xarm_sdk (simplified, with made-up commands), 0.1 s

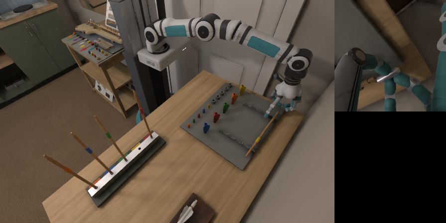R 839 50 31, 13 -4 -99, 99 -5 13, 10, tips 0 -13 133, 102 -33 138, 8 11 132, -8 11 133, -102 -33 138. Base. Camera 837 -693 718, -49 42 -76, 74 66 -11
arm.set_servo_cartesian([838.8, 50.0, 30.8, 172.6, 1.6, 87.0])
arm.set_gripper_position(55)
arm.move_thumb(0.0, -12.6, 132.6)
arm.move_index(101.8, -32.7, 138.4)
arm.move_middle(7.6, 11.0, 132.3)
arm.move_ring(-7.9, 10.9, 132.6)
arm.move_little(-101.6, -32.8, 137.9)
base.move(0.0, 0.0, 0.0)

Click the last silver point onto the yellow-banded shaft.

arm.set_servo_cartesian([840.2, 47.4, 21.6, 171.8, 1.7, 87.0])
arm.set_gripper_position(0)
arm.move_thumb(0.0, -10.3, 131.0)
arm.move_index(101.7, -32.6, 138.5)
arm.move_middle(6.9, 9.8, 131.9)
arm.move_ring(-7.0, 8.8, 131.0)
arm.move_little(-102.3, -33.1, 137.5)
